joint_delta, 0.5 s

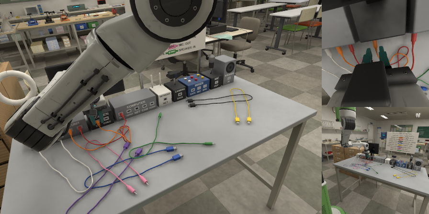R joints -65 53 89 86 -48 -76 -21, 831 102 869, 22 0 -97, -1 -100 0, 24. Torso joints 551. Base. Camera 41 173 1371, 76 -37 -53, -48 -88 -7

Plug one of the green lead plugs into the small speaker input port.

R333501596713516438445500 B500500500
